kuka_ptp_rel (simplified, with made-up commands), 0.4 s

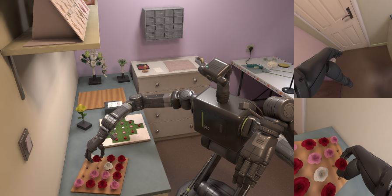R joints 78 59 -64 88 55 -68 41, 620 -392 87, 0 0 -100, 98 -21 0, 40, tips 15 19 124, 24 74 125, 7 75 126, -10 43 56, -22 42 51. L joints 115 57 -48 99 82 -115 36, 455 330 420, 0 0 -100, -100 0 0, 96, tips 15 12 123, 21 -106 124, 4 -106 125, -13 -107 122, -28 -104 102. Torso joints 180. Base. Camera 1027 518 973, -58 -66 -48, -75 67 -3

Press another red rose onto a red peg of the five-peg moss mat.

R: PTP_REL {A1 -3.29, A2 13.28, A3 3.29, A4 5.76, A5 10.70, A6 4.91, A7 -12.93}
R: GRIP(25.7)
L: PTP_REL {A1 -0.02, A2 0.00, A3 -0.02, A4 -0.06, A5 -0.03, A6 0.03, A7 -0.05}
